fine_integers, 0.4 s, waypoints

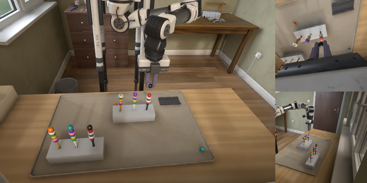R 665 97 976, 0 0 -100, 0 100 0, 15. Base. Camera 1180 -34 1366, -76 12 -63, 11 99 5
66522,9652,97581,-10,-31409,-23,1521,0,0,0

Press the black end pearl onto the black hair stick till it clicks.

66633,9775,95084,32,-31380,33,0,-82,47,4
